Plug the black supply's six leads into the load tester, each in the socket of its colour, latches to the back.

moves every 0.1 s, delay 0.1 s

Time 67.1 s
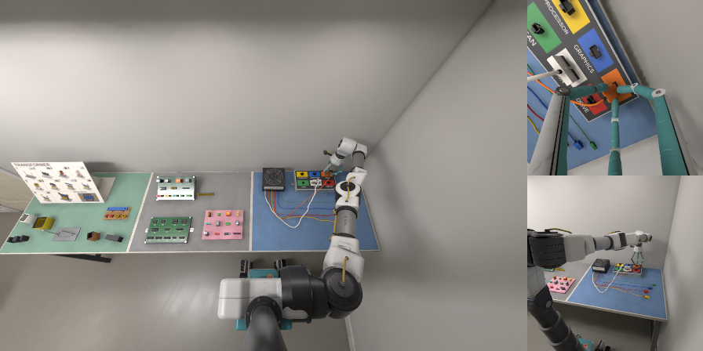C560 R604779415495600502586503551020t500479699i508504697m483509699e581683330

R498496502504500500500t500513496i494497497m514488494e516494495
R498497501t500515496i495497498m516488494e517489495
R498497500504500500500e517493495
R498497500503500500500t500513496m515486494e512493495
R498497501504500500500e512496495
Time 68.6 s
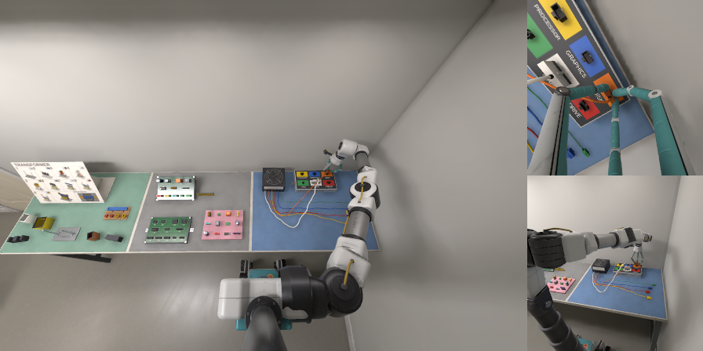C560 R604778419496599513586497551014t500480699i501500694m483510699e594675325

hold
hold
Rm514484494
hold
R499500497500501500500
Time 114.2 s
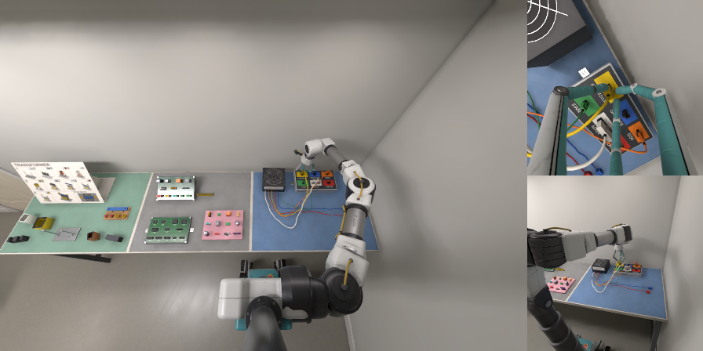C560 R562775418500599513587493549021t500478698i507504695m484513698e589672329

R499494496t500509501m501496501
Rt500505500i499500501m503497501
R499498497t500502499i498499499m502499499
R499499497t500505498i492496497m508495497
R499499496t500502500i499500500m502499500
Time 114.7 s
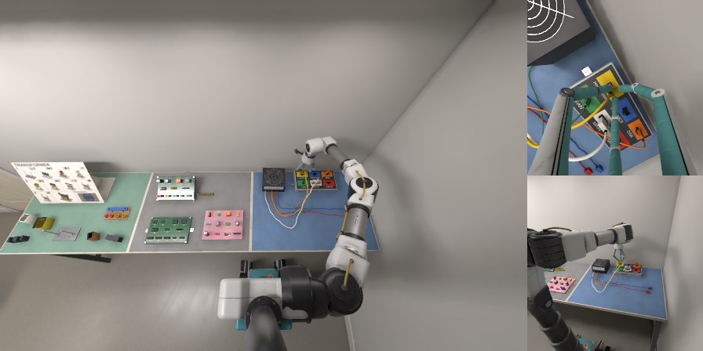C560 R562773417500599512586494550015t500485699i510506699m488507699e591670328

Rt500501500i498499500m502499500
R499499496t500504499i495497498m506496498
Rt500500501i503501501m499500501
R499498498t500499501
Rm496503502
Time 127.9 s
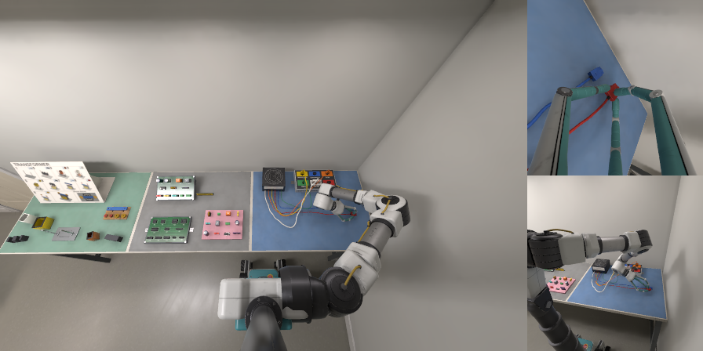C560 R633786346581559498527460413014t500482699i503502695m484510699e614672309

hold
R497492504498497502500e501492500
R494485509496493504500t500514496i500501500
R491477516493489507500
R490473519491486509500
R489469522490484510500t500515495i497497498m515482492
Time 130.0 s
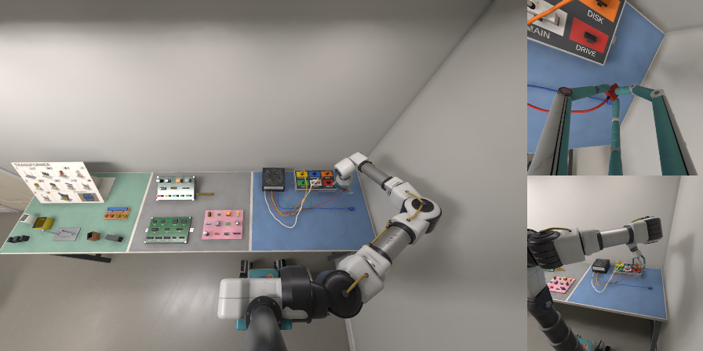C560 R619767381533594506594468492016t500482699i505503696m485511699e623657302

R495498522490483511500
R495499522490483511500
R495499522491483510500
R495499522491482510500
R495499521490482510500
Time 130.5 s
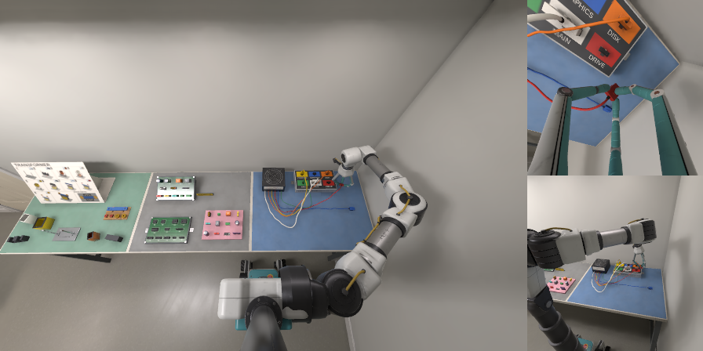C560 R617767390516599498597484519016t500482699i505503696m485511699e615661310

R494500520490483510500
R493501517491485509500
R493502514493487508500
R490505510494488507500
R485506507495489506500m509487496
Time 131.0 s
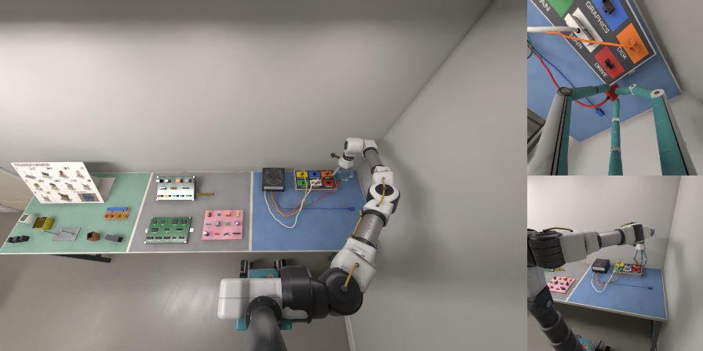C560 R614768397505599487592501540016t500482699i505503696m485511699e603668320

R477509503496492504500
R472509500
R477511498
R486512496
R494510496500500500500
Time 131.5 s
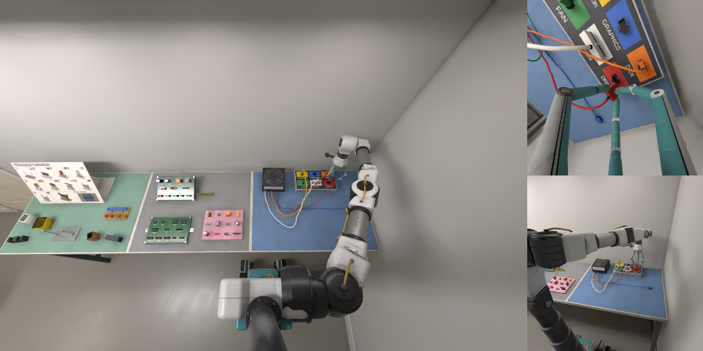C560 R605773399501598482587509549016t500482699i505503696m484511700e592675326

hold
hold
hold
R498497497500500500500
hold
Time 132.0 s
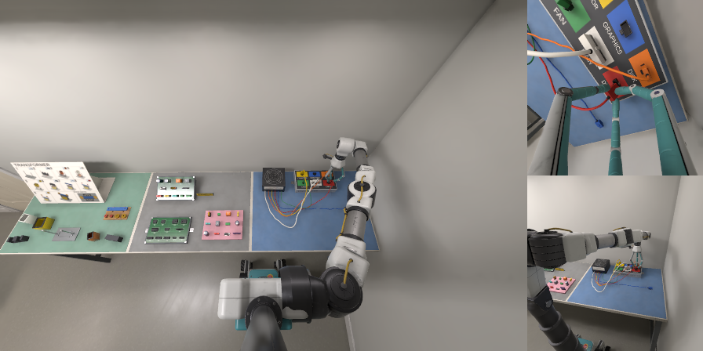C560 R605775399500598482587509549016t500482699i505503696m484511700e591676326

hold
hold
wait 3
R498497496
hold
hold
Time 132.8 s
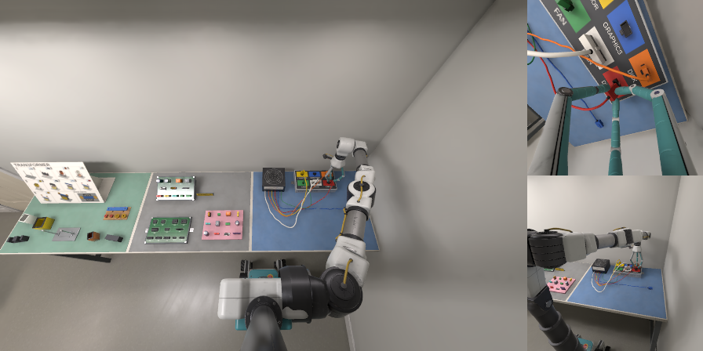C560 R604775399500598482587509549016t500482699i505503696m484511700e591676326

hold
hold
R496499496500502499500
R495500495500503499500
R496502495500503499500
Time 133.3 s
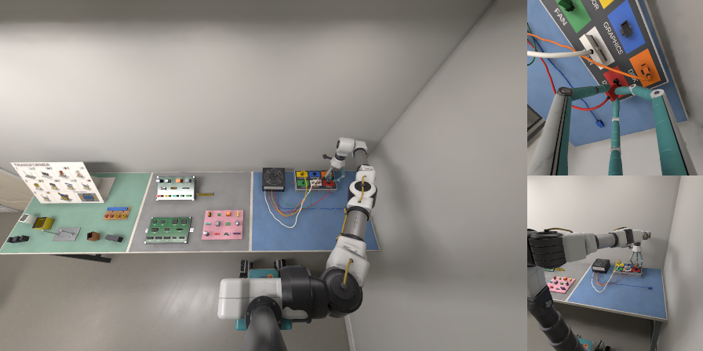C560 R604775398501598482587508548016t500482699i505503696m484511700e592675326

R499503496
R499504497
R499503498
R498503498
hold
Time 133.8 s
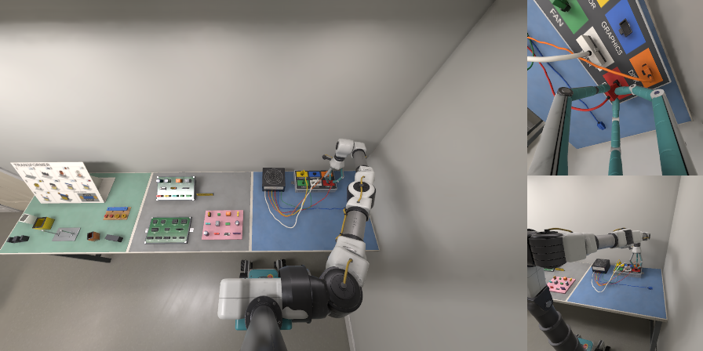C560 R604778398501598481588508546016t500482699i505503696m484511700e591677326

R498500499502500500500
R498499500504500500500t500511496i498499499m511485494
R499498501506500500500t500513496i495497498m514484493
R499498501507500500500t500514495i493496497m516483492
R499498501507500500500t500516495i493496497m518481491
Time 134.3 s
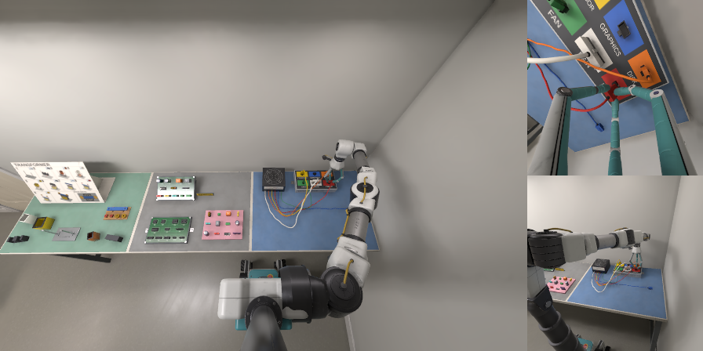C560 R604778400501599487588506547013t500482699i502501694m484510699e596675324

R498497501507500500500t500518494i493496497m521480490
R498497502507500500500t500519494i493496497m522479490
R498498502507500500500
R498498501507500500500i495497498
R498499501506500500500
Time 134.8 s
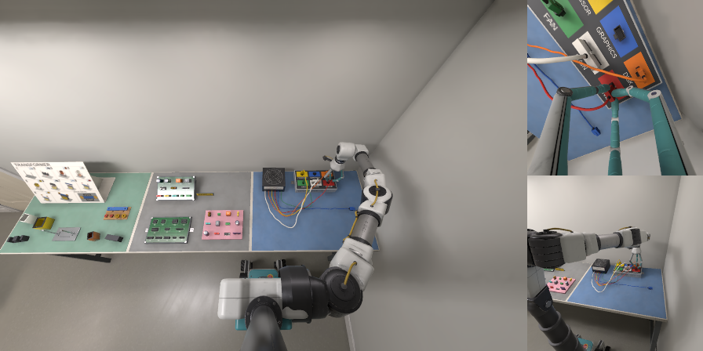C560 R604777401501600495588501547013t500482699i499499693m484509699e602673321

hold
R498499501503500500500
hold
Ri496498498m521478489
hold
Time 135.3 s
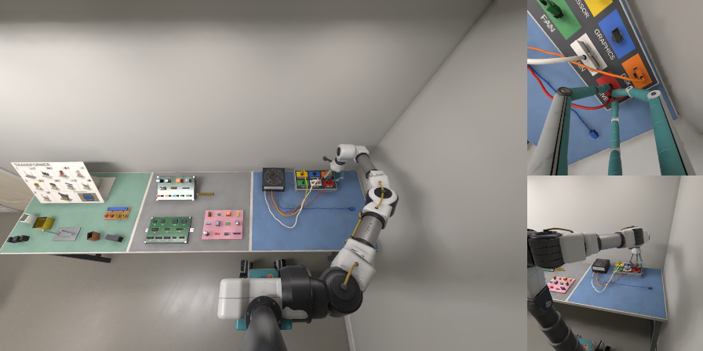C560 R604777402501600499588499547013t500482699i499499693m484510699e606671318

hold
R499500500
R499502500500501501500
R500504500
R500505500501501500500i497499499m521478489
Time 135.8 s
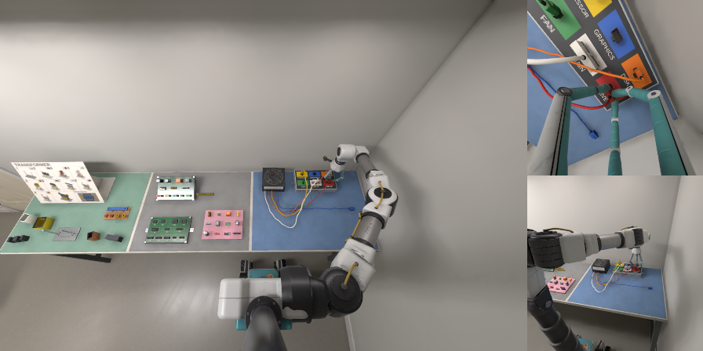C560 R604777402501600499588500547013t500482699i499499693m483509699e606672318

hold
hold
hold
R500506497500501500500
R501509497
hold
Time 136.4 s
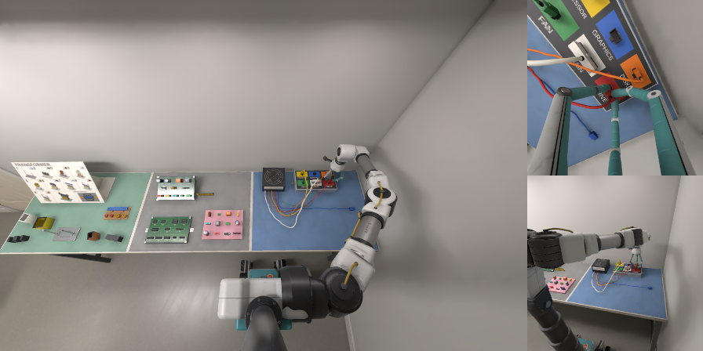C560 R604778402501600500589500546013t500482699i499499693m484509699e605673319

Ri498500500m520477490
R500507497
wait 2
R500509496
R501511495i499501500m520476489
R501512495
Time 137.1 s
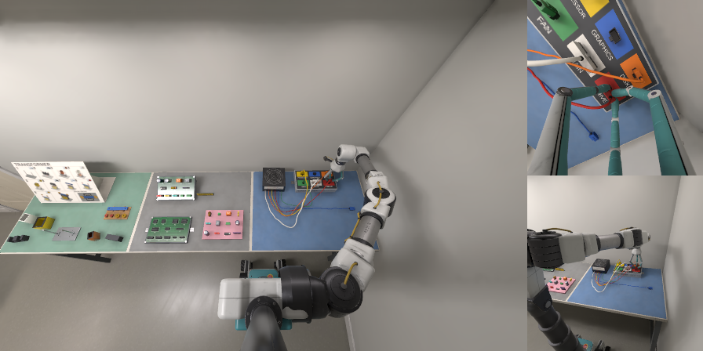C560 R605778403500600500589500546012t500482699i499499693m484510699e606673319

Rt500519493i494497497m524485490
hold
hold
hold
R502508497
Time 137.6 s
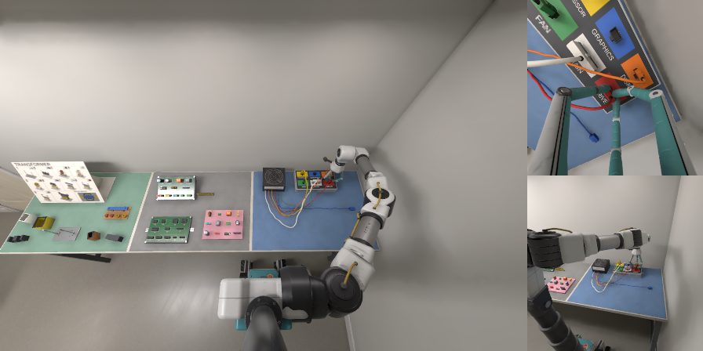C560 R605780403500600500589500545011t500483698i499500692m486511698e606674319

R502509496t500518494i493495498m522482490
hold
Rm523484490
R501506497500499499500i494496499
R499502497
R498498498500498500500
R497495499
R497494499500499500500
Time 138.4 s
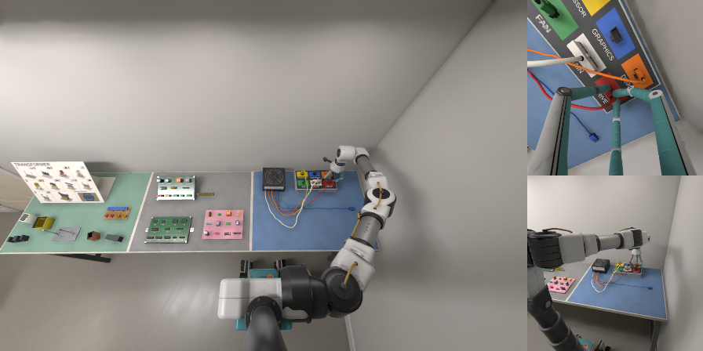C560 R604779402500600500589500546011t500483698i500501693m486512698e606673318

Ri493495496m522482490
hold
hold
R499497500t500509497i496497498m512491496
R499498501t500499500i500500501m501500500
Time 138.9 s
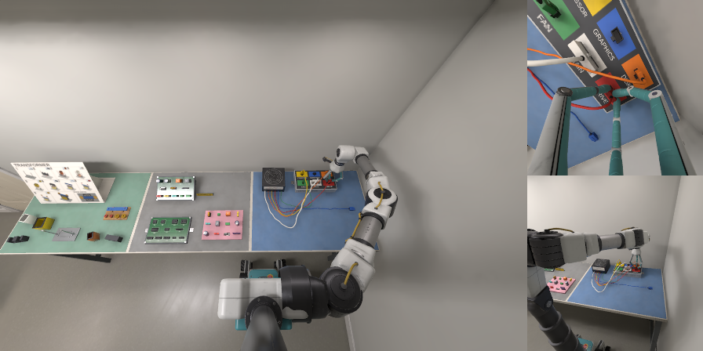C560 R603779401501600500588499547011t500483698i500501693m486512699e605672317

R499499501i501501500m500501500
R499499501t500499500i502502501m499501500
Rt500499500i503502500m499501499
R499497500t500498500i503502500m498501499
R499487499t500493500i513507503m494501500
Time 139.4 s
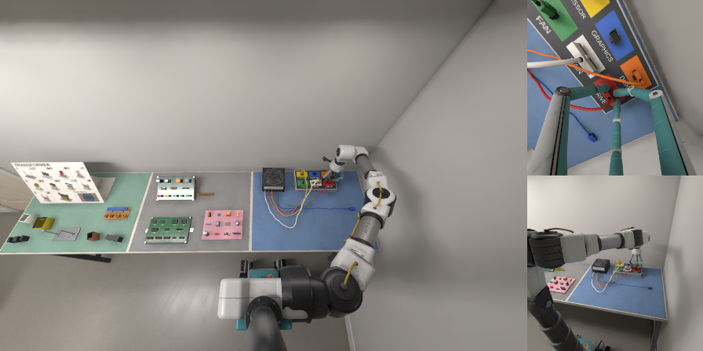C560 R604779402501600500588500547017t500480698i502502694m484514699e604673318

R499475499t500493501i517509505m494500501e503487501
R499464498501502499500t500496501i516508505m496499501
R499457497502505497500
R499449496505509495500i504502501
R499446494507514492500m500499500
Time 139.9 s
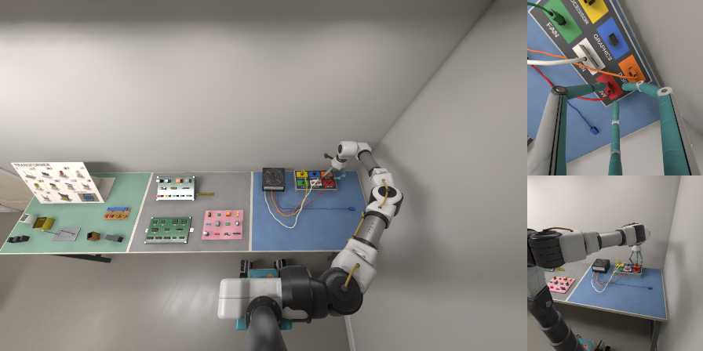C560 R604769402502600501589498545038t500474699i520512699m478514700e608666317

R502455488509517491500
R504469482510518490500
R508485477510519490500
R509495474510519490500
R510500472510519490500
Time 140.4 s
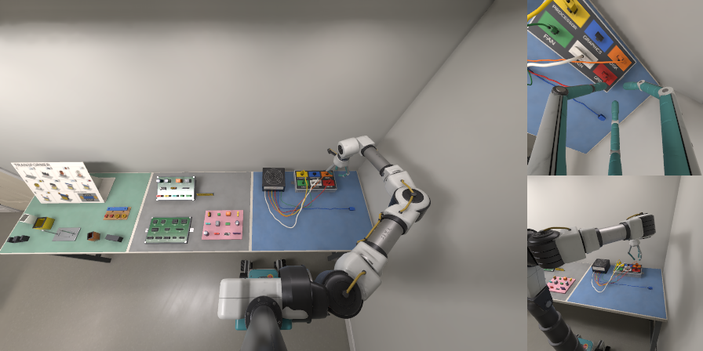C560 R607753398518597513596480519038t500474699i521512699m478513700e620653306

R510502471510519490500
R510502471510519490500
R509503472509519490500
R509502473509519490500
R510502472510519489500e503499496
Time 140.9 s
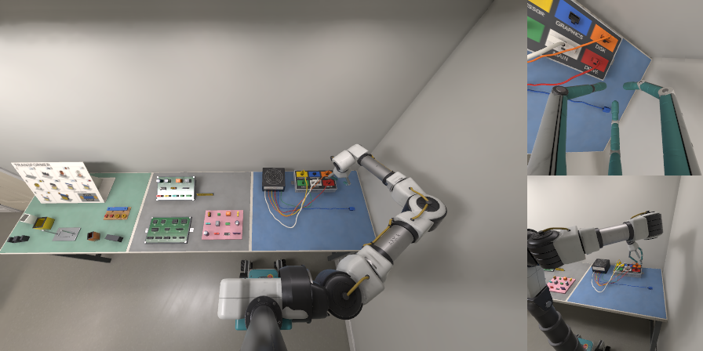C560 R613754387537591520593465488038t500474699i521512699m478513700e624651300

R510502472510519489500e502499497
R509503472510519489500
R509503473510519490500
R509504473510519490500
R510505474510519490500
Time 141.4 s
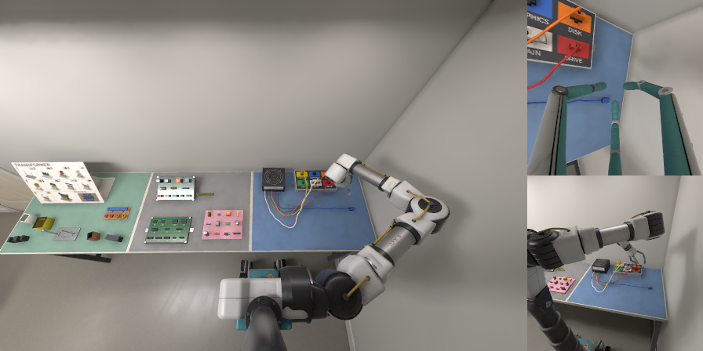C560 R618755376554582520581456460038t500474699i521512699m478513700e625651299

R509508474510519489500
R508514476510518489500
R507522477510518490500
R506532480509517490500
R506540482509517491500
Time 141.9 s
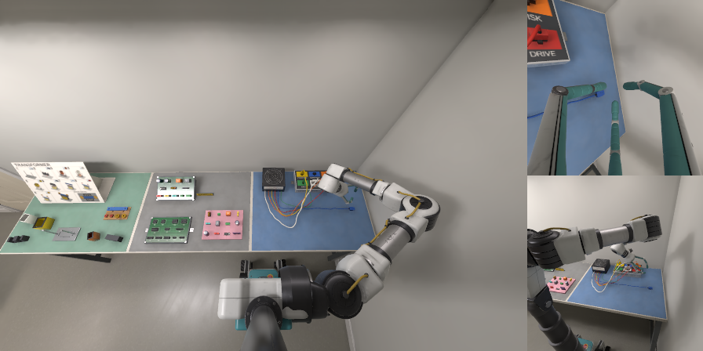C560 R624760365571569513557454432038t500474699i521512699m478513700e621657304

R504547484508516491500e475535525
R504550486508516492500e473537524
R503547488507514493500
R502538490507511494500
R501523493
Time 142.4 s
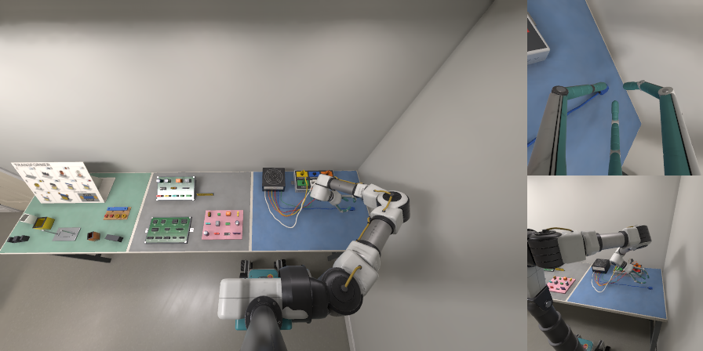C560 R627778358581559503535457417038t500474699i521512699m478513700e612669312

R500510495502503498500
hold
hold
hold
hold
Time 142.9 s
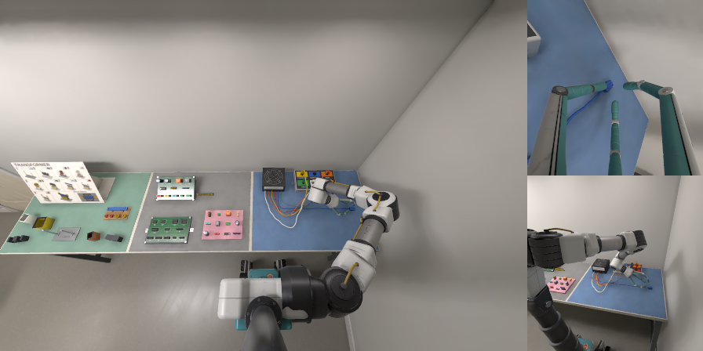C560 R628784357583556500529458414038t500474699i521512699m478513700e609675314

hold
R499498500
R500499502
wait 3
R506505500501501497500
R513512500501502493500
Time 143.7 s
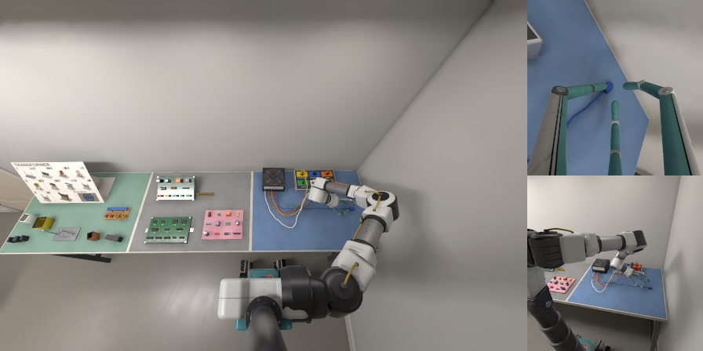C560 R628784357583556500529458414038t500474699i521512699m478513700e608675315

R516517501500503492500
R515518501500502494500
R512516500
R509514498
R506512498500500499500
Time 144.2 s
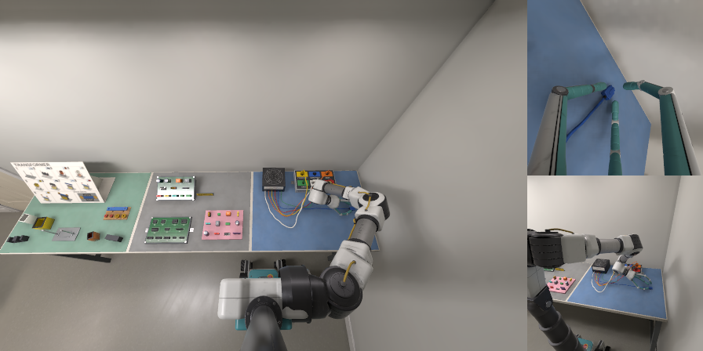C560 R635791358587549498522457413038t500474699i521512699m478513700e603683316

R503509499
R500506500
hold
hold
hold
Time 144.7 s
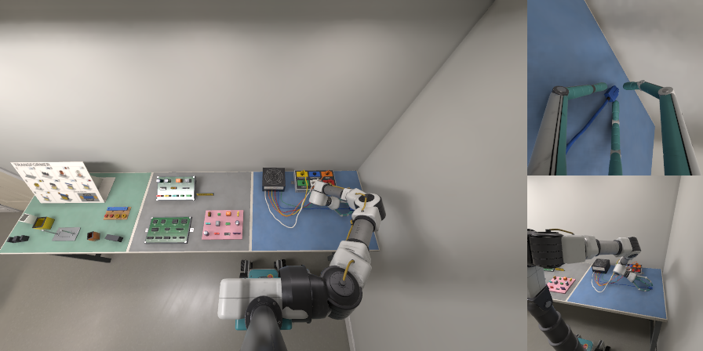C560 R637794358588548498522456413037t500476699i521512699m479514699e602685317

Rm499498500
R499500498t500498501
hold
Rt500497501m498498500
Rm498498500
Rt500497501
Rt500505500i496498500m504496500
R499501497t500511500i491495500m509494500
R498501497t500504499i495497499m505497499
R498500497t500510496i486492495m513492495
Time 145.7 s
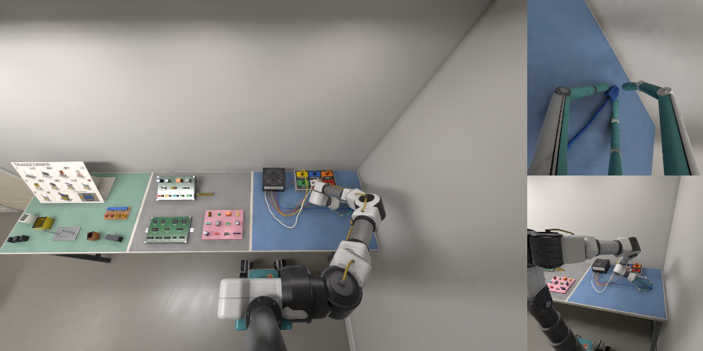C560 R637795358587548498522456413024t500482700i516509699m484510699e602685317

Rt500511496i487492495m514490494
Rt500506499i495497499m506494498
Rt500507499i500500501m505491498
Rt500509497i497499499m508489496
Rt500510496i494497497m511487495
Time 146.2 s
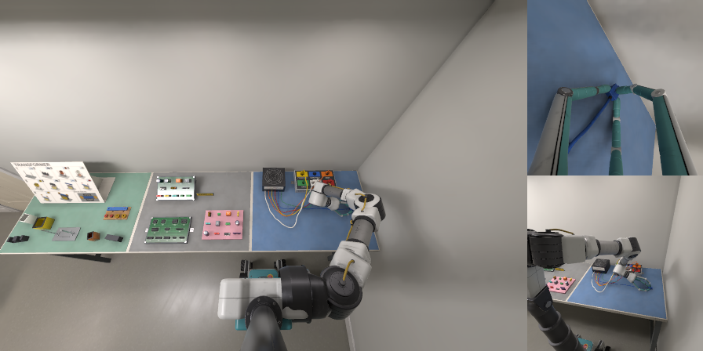C560 R636795357587548498522456413016t500484699i507504697m487511698e602685317

Rt500510497
Ri496497498m511486495
hold
R499497499
R499494499m510486495
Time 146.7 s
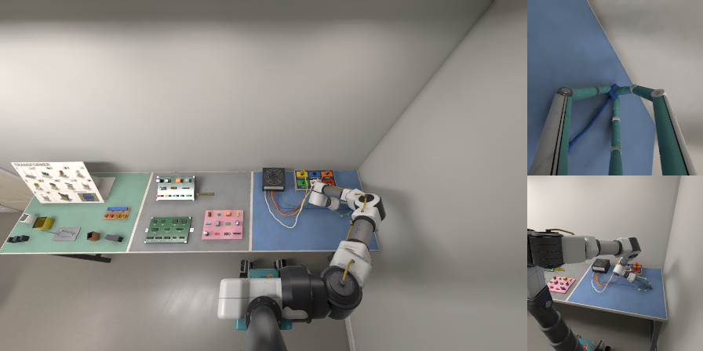C560 R636795357587548498522456413014t500484698i506504695m487510698e602685317

R499490499
R499486499
R499482499i497499499m509485495
R499478499
R499479499
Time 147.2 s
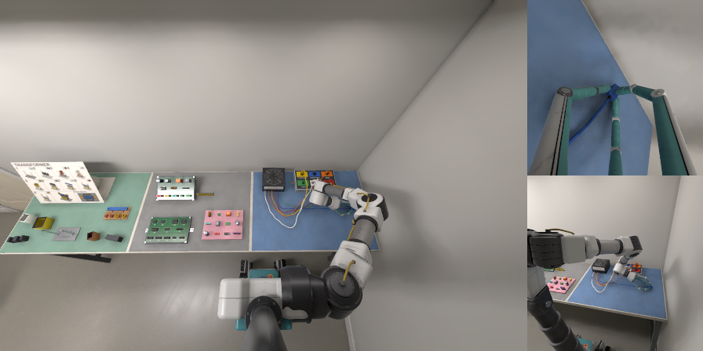C560 R636791357587549498522456413014t500483699i505503695m486509698e604681316

hold
R499493498
hold
R499498499
hold
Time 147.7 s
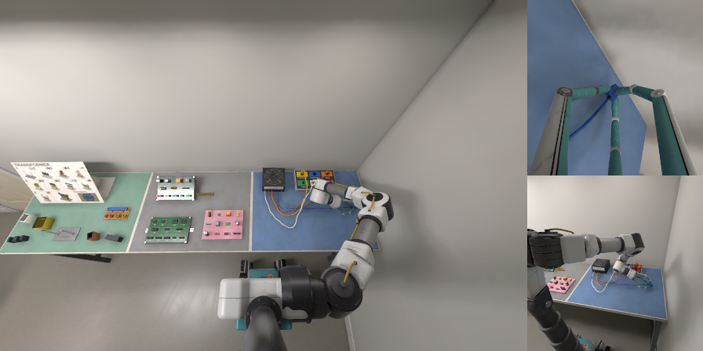C560 R636786357587549498522456413014t500483699i505503695m486509699e606679316

hold
R496488502498497502500t500512496i499499499
R492476506496492504500
R489461510494488507500
R486453513492484509500i499499500m510485494
R485447515490483510500
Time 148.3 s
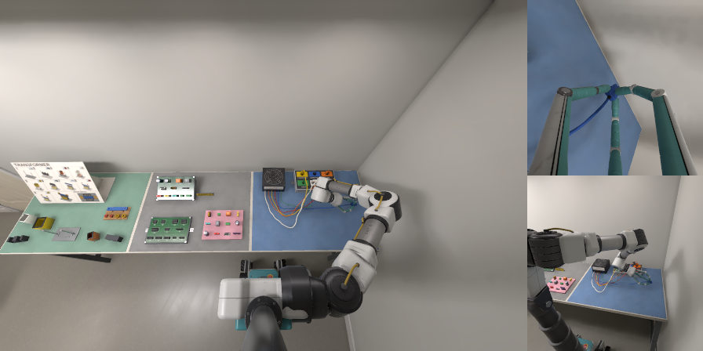C560 R633777361584555505536453419014t500483698i505503695m485509699e612669312

R484446516490482510500
R483449517490482510500
R482453518490481510500e519466479
R481461520490481510500
R479469522490481510500
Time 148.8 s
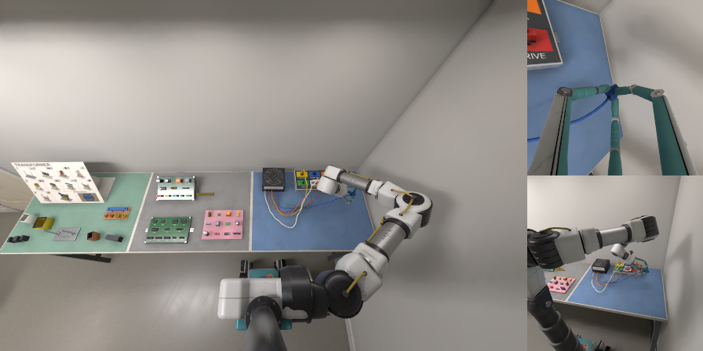C560 R626759369572567516560450438014t500483698i505503695m485509699e620656305

R477479524490482510500
R474486526490482510500
R474492528490482510500
R473495530490481510500i500499500m512485494
R472497530490481511500
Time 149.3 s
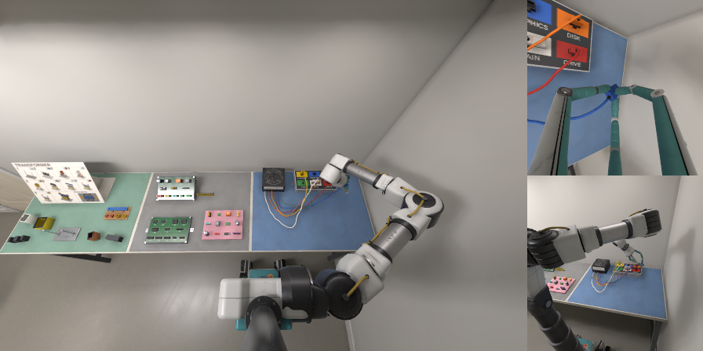C560 R614753382554581523583454468014t500483698i505503695m485509699e621650303

R472497530490481511500
R472497530490481511500
R473497530490481511500
R472498530491481511500
R472498530491482510500
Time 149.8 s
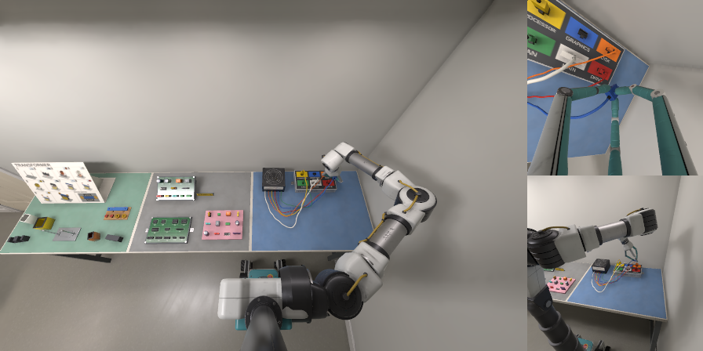C560 R601753395534592522594465499014t500483698i506503696m485509699e617650309

R472498530491481510500
R472498530490481510500
R472499530490481511500
R473501529491482511500
R478510525492483510500
